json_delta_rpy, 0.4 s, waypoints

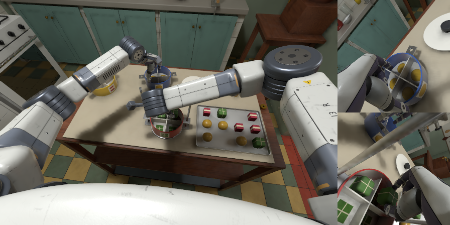R 477 34 92, 3 -30 -95, 100 0 4, 20, tips 15 23 124, 15 70 125, 7 45 62, -10 42 56, -22 42 51. L 690 156 94, 0 0 -100, -94 35 0, 61, tips 15 5 125, 15 -99 125, 6 -44 74, -10 -40 66, -21 -39 59. Base. Head 7 56. Camera 121 9 605, 56 7 -83, 13 -99 0

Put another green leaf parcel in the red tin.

{"right": {"position": {"x": 0.0, "y": 0.0, "z": -14.0}, "rotation": {"roll": 0.2, "pitch": -0.3, "yaw": 0.1}, "grip": 0.22, "thumb": {"thumb_x": 0.0, "thumb_y": -2.1, "thumb_z": 0.0}, "index": {"index_x": -0.1, "index_y": 2.2, "index_z": 0.0}, "middle": {"middle_x": 0.0, "middle_y": -0.8, "middle_z": 0.5}, "ring": {"ring_x": -0.5, "ring_y": -0.5, "ring_z": 0.7}, "little": {"little_x": 0.3, "little_y": 0.0, "little_z": -0.1}}, "left": {"position": {"x": -1.1, "y": 0.2, "z": -0.9}, "rotation": {"roll": 0.1, "pitch": 0.0, "yaw": -0.3}, "thumb": {"thumb_x": 0.1, "thumb_y": 0.0, "thumb_z": 0.0}, "index": {"index_x": 0.1, "index_y": 0.6, "index_z": 0.0}, "middle": {"middle_x": 0.0, "middle_y": 0.0, "middle_z": 0.1}, "ring": {"ring_x": 0.0, "ring_y": 0.1, "ring_z": -0.4}, "little": {"little_x": 0.3, "little_y": 0.0, "little_z": 0.1}}, "base": {"forward": 0.0, "left": -0.4, "turn_left": 0.0}, "head": {"pan": 0.2, "tilt": 0.0}}
